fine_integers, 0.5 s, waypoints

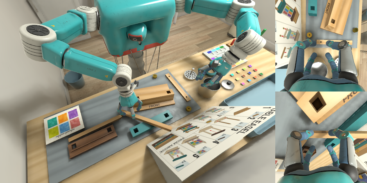R 509 -216 75, 24 0 -97, 97 -4 24, 55, tips 0 -34 123, 34 0 123, 0 34 123, -34 0 123. L 532 138 163, -4 -51 -86, -60 -68 43, 39, tips 0 26 123, 26 0 123, 0 -26 123, -26 0 123. Base. Camera 772 -273 646, -52 19 -83, 37 93 -2
50886,-21640,7546,21358,20621,2600,5471,0,-3419,12310,3397,0,12331,0,3392,12340,-3402,0,12293,53211,13806,16314,24754,-8386,1725,3921,0,2618,12282,2588,0,12272,0,-2643,12292,-2637,0,12259,0,0,0

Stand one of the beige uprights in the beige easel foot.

51607,-21424,4331,21452,20642,2546,5466,0,-3441,12367,3432,0,12338,0,3427,12347,-3446,0,12366,53230,13812,16311,24753,-8385,1721,3901,0,2626,12281,2600,0,12267,0,-2653,12287,-2648,0,12254,3,0,-1
